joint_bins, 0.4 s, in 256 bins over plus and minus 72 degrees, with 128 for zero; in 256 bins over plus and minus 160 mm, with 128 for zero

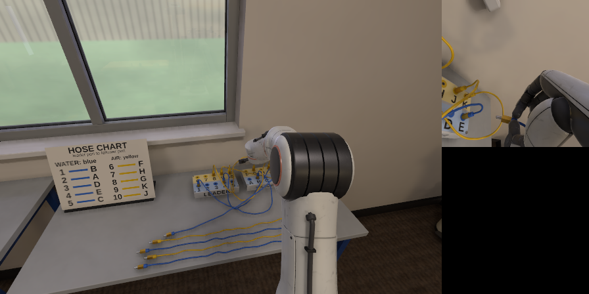R joints 11 25 102 -109 44 72, 723 -296 198, 4 -63 -77, 87 -37 34, 0, tips 24 51 156, 26 78 158, 9 64 89, -14 60 80, -31 59 73. Torso joints 469. Base. Camera 29 140 775, 82 -15 -56, -18 -98 0

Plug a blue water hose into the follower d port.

129 132 124 121 116 114 0 128 128 128 128 128 128 128 128 128 128 128 128 128 128 128 128 128 128 128
